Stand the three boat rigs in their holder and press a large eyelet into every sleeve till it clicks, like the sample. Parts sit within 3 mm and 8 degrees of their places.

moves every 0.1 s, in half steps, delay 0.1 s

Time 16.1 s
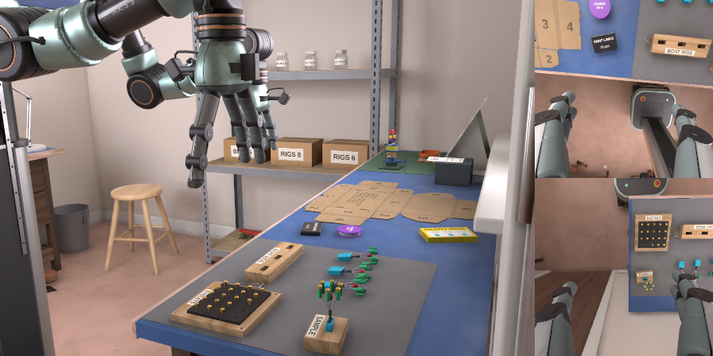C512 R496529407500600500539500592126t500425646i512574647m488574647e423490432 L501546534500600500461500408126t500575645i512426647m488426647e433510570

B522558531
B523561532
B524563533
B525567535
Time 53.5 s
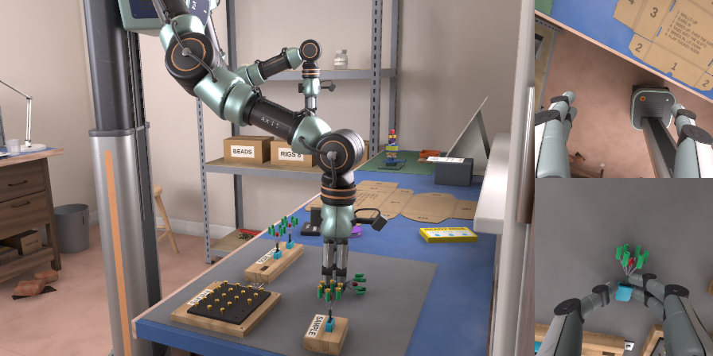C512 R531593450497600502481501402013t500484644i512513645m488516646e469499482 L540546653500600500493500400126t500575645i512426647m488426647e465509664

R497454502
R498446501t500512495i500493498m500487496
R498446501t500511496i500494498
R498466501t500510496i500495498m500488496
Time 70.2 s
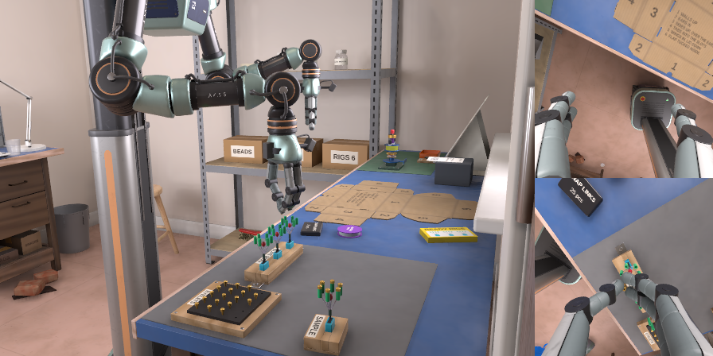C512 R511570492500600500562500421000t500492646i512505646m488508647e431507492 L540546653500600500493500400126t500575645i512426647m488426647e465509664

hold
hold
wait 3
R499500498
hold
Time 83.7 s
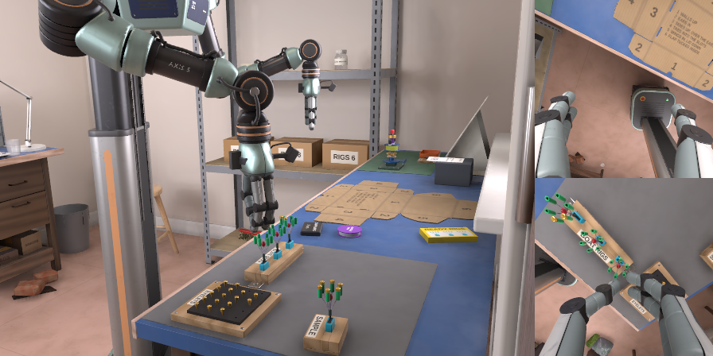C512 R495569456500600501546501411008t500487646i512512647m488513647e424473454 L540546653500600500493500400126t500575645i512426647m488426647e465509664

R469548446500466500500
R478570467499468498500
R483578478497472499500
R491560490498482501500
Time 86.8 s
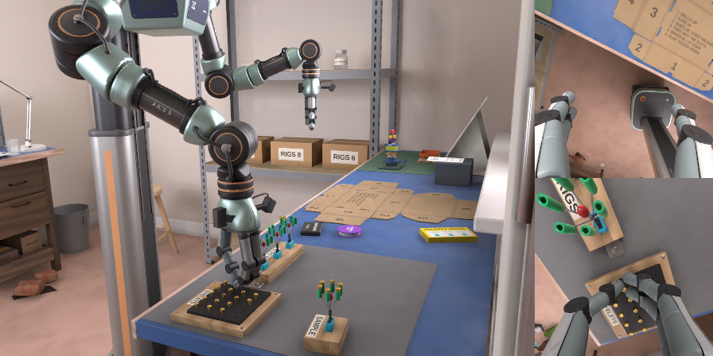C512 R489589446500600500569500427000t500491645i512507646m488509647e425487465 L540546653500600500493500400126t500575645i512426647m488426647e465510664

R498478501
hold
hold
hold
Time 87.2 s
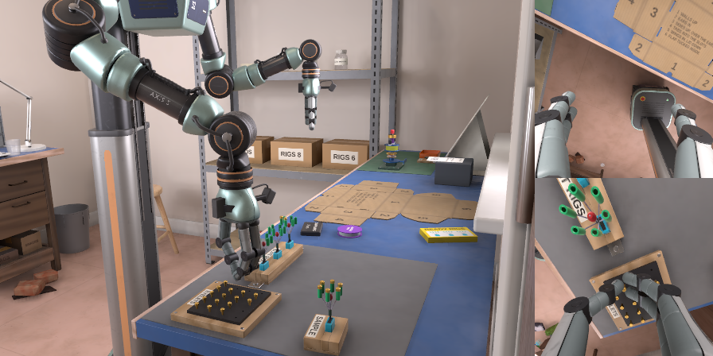C512 R489585446500600501569501427000t500491645i512507646m488509647e424484462 L540546653500600500493500400126t500575645i512426647m488426647e465509664

hold
R505452511
R515412526
R526412550
R538442571
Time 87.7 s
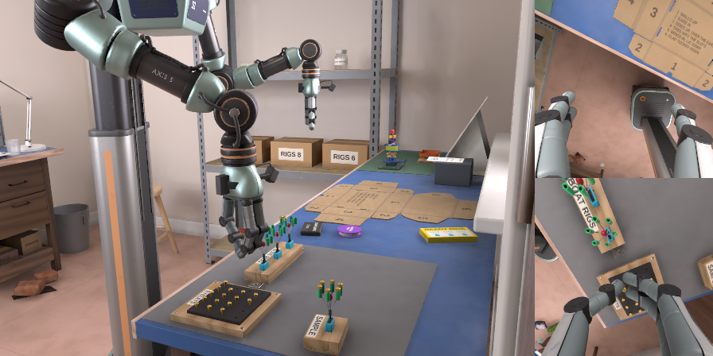C512 R492572451500600500569500427000t500491645i512507646m488509647e424473455 L540546653500600500493500400126t500575645i512426647m488426647e465509664

R549466587
R557488595
R558498596
R560498599
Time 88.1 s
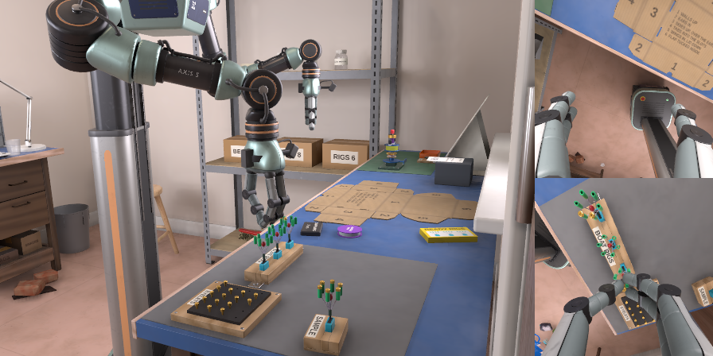C512 R503568468500600501568500427000t500491645i512507646m488509647e425484462 L540546653500600500493500400126t500575645i512426647m488426647e465510664

R558498596
R554500591
R538506564
R519510535
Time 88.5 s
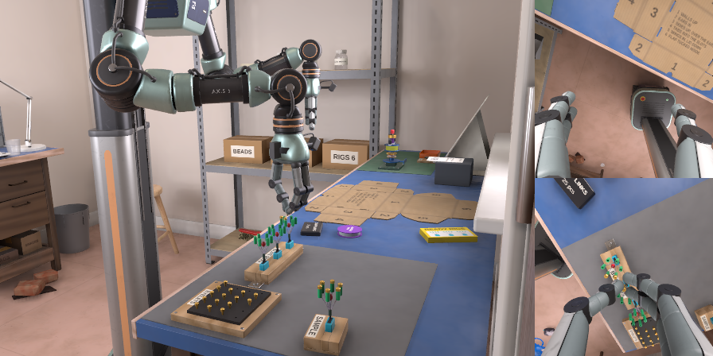C512 R515569488500600500568500427000t500491645i512507646m488509647e436507489 L540546653500600500493500400126t500575645i512426647m488426647e465510664

R505512511
R498512501
R496508498m500497499
R497506499
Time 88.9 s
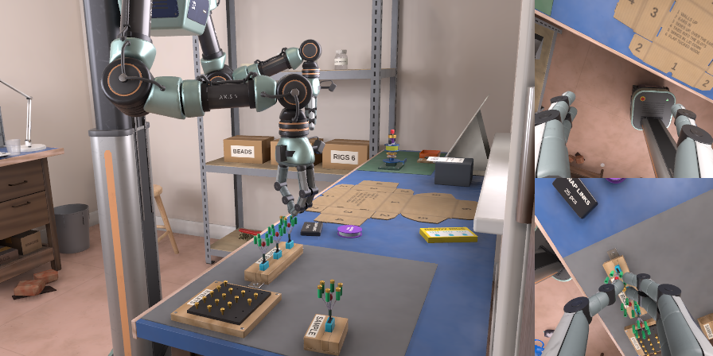C512 R516571490500600500569501427000t500491645i512507646m488509647e437508492 L540546653500600500493500400126t500575645i512426647m488426647e465509664

R500504500
R500504500
hold
hold
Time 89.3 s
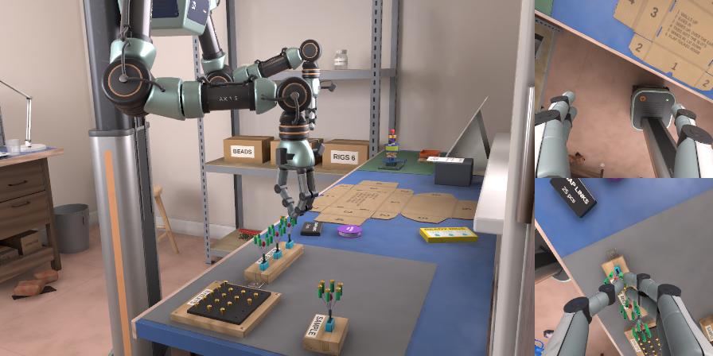C512 R516572490500600500569500427000t500491645i512507646m488509647e437508492 L540546653500600500493500400126t500575645i512426647m488426647e465509664

hold
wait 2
Rm500498499
R498500501t500501500m500499500
Rt500498500i500502500m500502500
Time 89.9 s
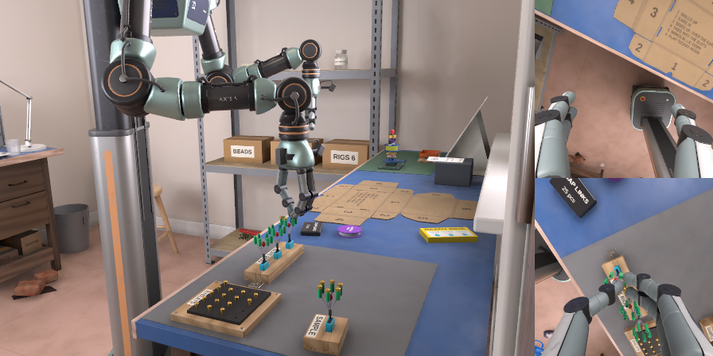C512 R516572490500600500569500427000t500491646i512507646m488509647e437508492 L540546653500600500493500400126t500575645i512426647m488426647e465509664

Rt500497500i500503500m500503500
Rt500496500i500503500m500503500
hold
Ri500502501m500501500
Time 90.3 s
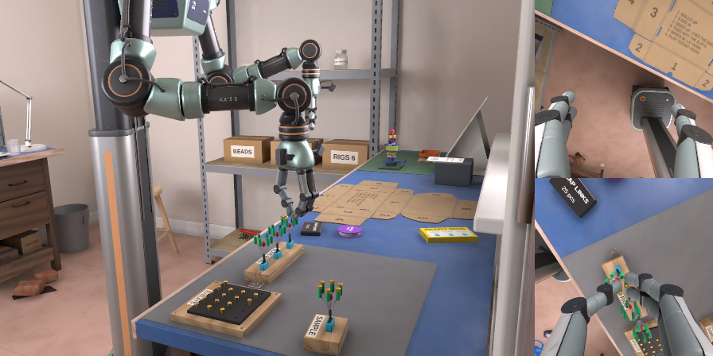C512 R516572490500600500569500427006t500488646i512509646m488512647e437508492 L540546653500600500493500400126t500575645i512426647m488426647e465509664

Ri500502501
R497496499
R497490499i500502500
R489484481
R477478448
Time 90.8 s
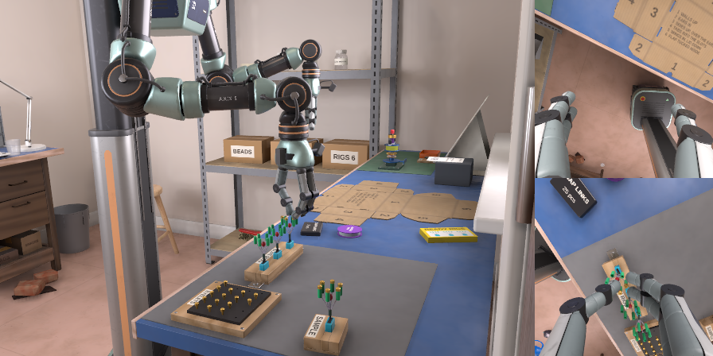C512 R516572490500600501569501427008t500487646i512511647m488512647e437508492 L540546653500600500493500400126t500575645i512426647m488426647e465509664

R464480418
R457488404
R454496400
R453496399
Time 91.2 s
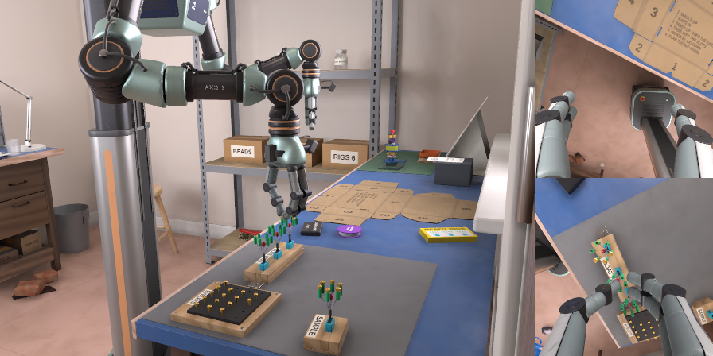C512 R510568475500600500569500427008t500487646i512512646m488512647e431498474 L540546653500600500493500400126t500575645i512426647m488426647e465509664

R456498402
R457502401
R466522407
R479548415
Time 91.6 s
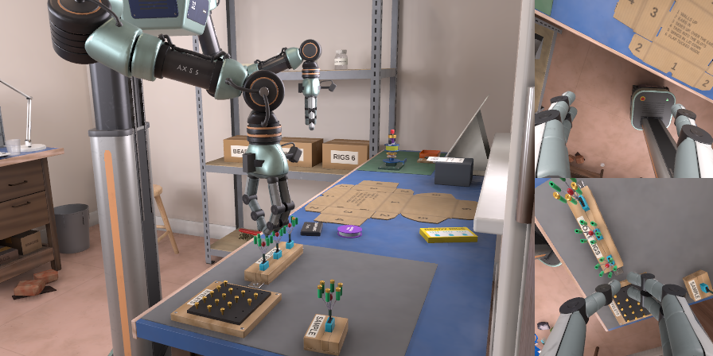C512 R501569454500600501568501427008t500487646i512512646m488512647e428479457 L540546653500600500493500400126t500575645i512426647m488426647e465509664

R488570429
R495578446
R496560469
R497528488
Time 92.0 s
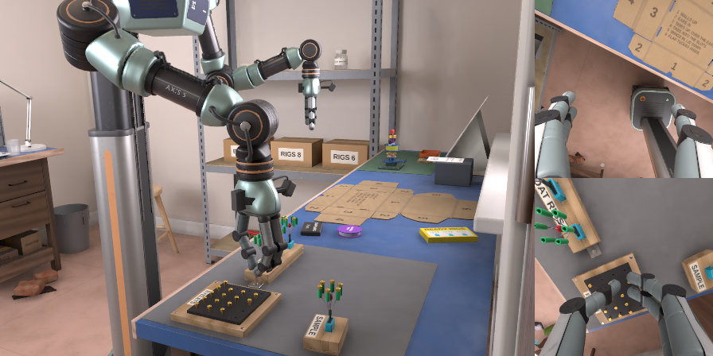C512 R498582438500600501568501427008t500487646i512512646m488512647e432486461 L540546653500600500493500400126t500575645i512426647m488426647e465509664

hold
hold
hold
hold
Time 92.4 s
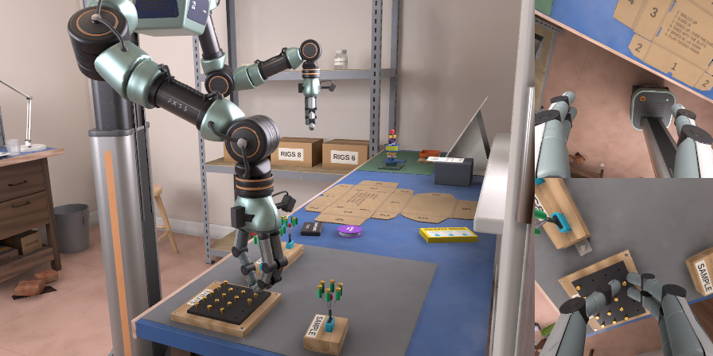C512 R497586436500600501569501427008t500487646i512512646m488512647e434488463 L540546653500600500493500400126t500575645i512426647m488426647e465509664

hold
hold
R499510503
R498520501
R498520501
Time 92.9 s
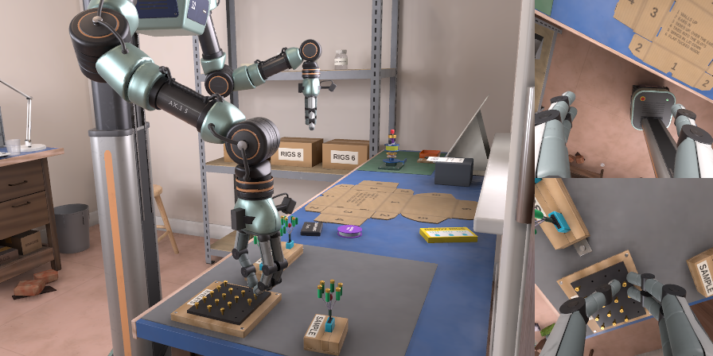C512 R497587436500600501568501427008t500487646i512512646m488512647e434489464 L540546653500600500493500400126t500575645i512426647m488426647e465509664

R498512501
R499506503
hold
hold
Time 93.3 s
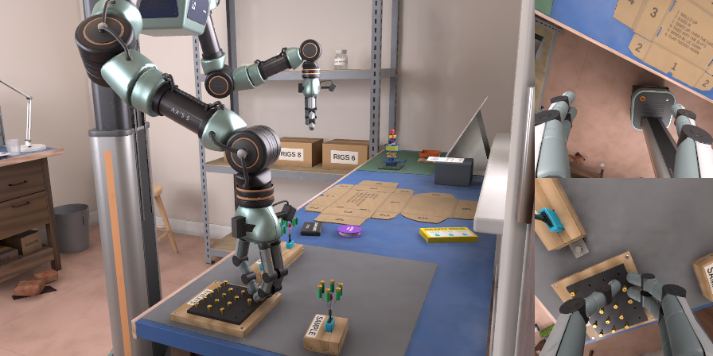C512 R498590436500600500569501427008t500487646i512512646m488512647e436491466 L540546653500600500493500400126t500575645i512426647m488426647e465509664

Rt500504500i500496500m500496500
Rt500505500m500495500
Rt500505500i500495500m500495500
Rt500505500i500495500m500495500
Rt500500499i500495500m500499500
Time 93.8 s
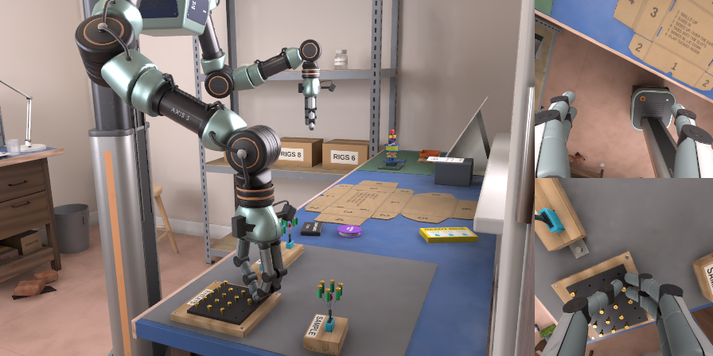C512 R498590436500600500569500427001t500491646i512508646m488509647e436491466 L540546653500600500493500400126t500575645i512426647m488426647e465509664

Rt500503499i500500499m500497499
hold
Rt500503499m500498499
R497496502
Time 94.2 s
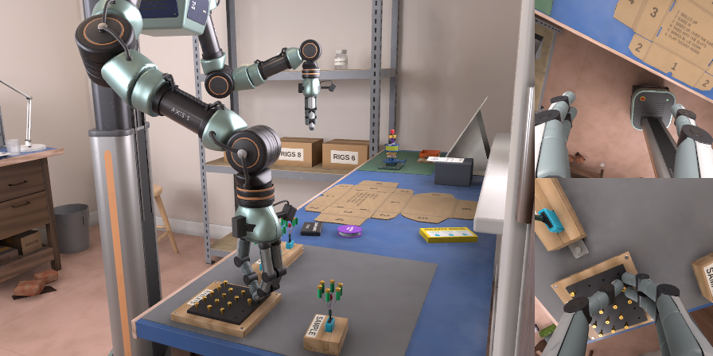C512 R498590436500600500569500427000t500491646i512506646m488508647e436491466 L540546653500600500493500400126t500575645i512426647m488426647e465509664

R498492501
R497486499
R498478501
R498470501
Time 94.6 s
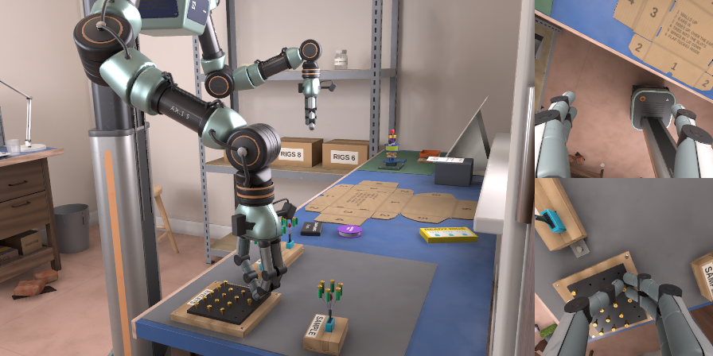C512 R498589436500600500569500427000t500492646i512507646m488509647e435491465 L540546653500600500493500400126t500575645i512426647m488426647e465510664

R498478501
R498490501
hold
hold
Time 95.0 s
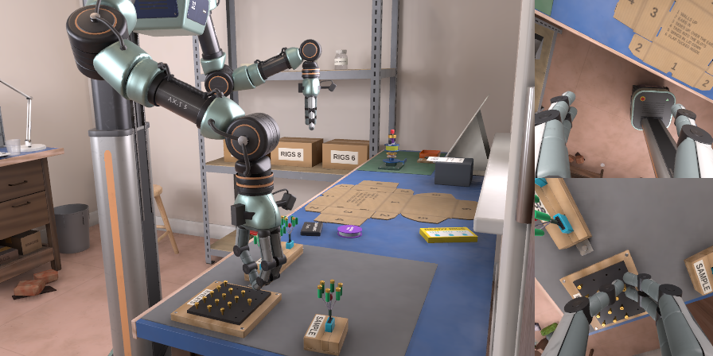C512 R498585436500600501569501427000t500492646i512507646m488509647e433488463 L540546653500600500493500400126t500575645i512426647m488426647e465509664

hold
R500462522500496500500
R501426545500492500500
R504416567500486500500
R508432579500484500500
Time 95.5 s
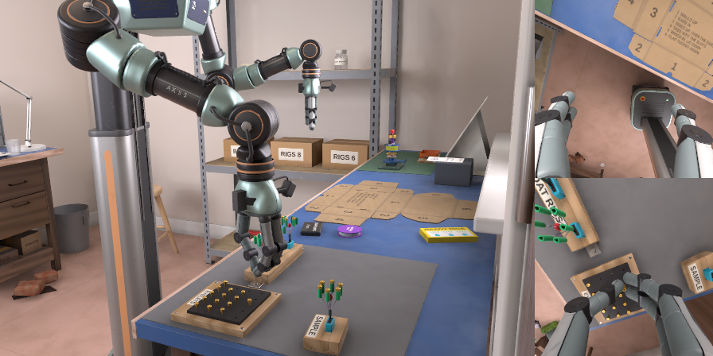C512 R498578440500600500571500429000t500492646i512507646m488509647e430482459 L540546653500600500493500400126t500575645i512426647m488426647e465509664

R521458588500484500500
R535480595500484500500
R543494599502484499500
R542498597501482502500
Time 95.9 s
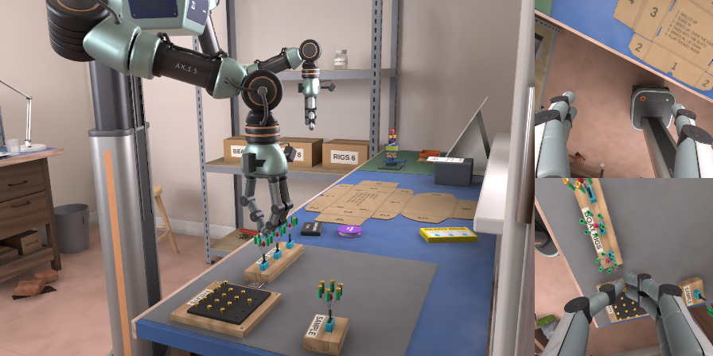C512 R502568458500600500578500438000t500492646i512507646m488509647e428482460 L540546653500600500493500400126t500575645i512426647m488426647e465510664

R539500597501482502500
R540498598500484500500
R541498600500484500500
R538500592500484500500
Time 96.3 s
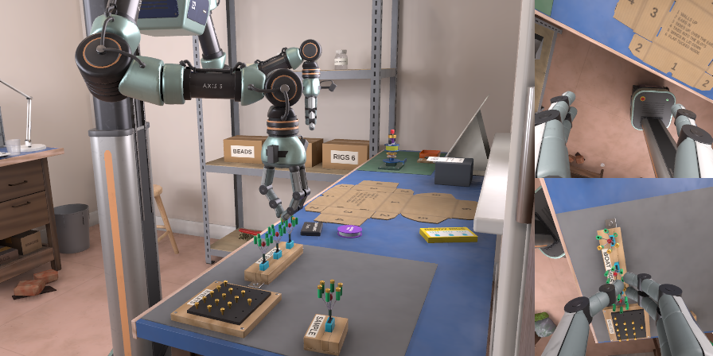C512 R513568481500600500586501450000t500492646i512507646m488509647e435504484 L540546653500600500493500400126t500575645i512426647m488426647e465510664

R528506566
R514512534
R502514511
R498510501
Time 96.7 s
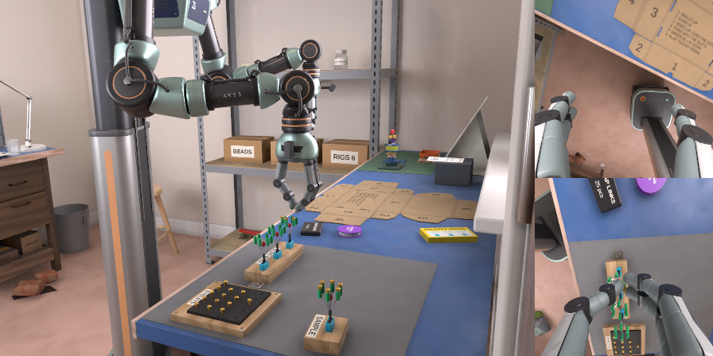C512 R518570493499600500589501454000t500492646i512507646m488509647e439510495 L540546653500600500493500400126t500575645i512426647m488426647e465509664

R497508499
R497506499t500501499m500496498
R498504501
R498502501
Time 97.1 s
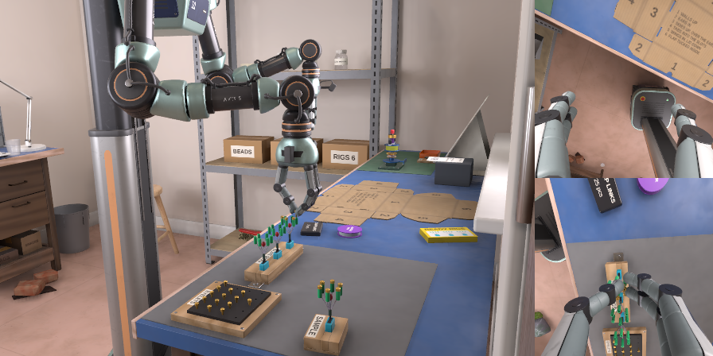C512 R518572493499600500589501454000t500491645i512507646m488508647e439510496 L540546653500600500493500400126t500575645i512426647m488426647e465509664

R499502498
R499500498
hold
hold
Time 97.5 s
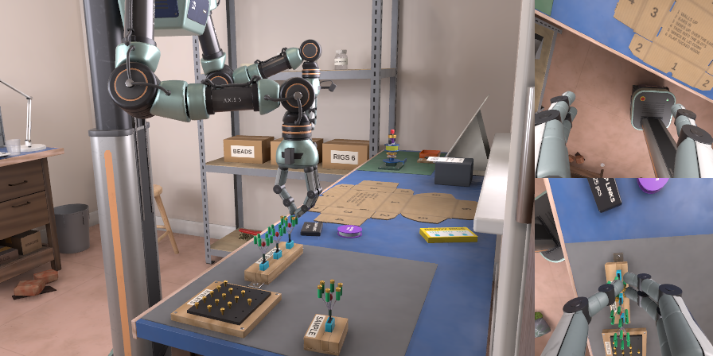C512 R518572493499600500589501454000t500491645i512507646m488508646e439510496 L540546653500600500493500400126t500575645i512426647m488426647e465509664

hold
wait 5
Rm500499500
Rt500501500m500499500
R497500499t500498500i500502500m500501500
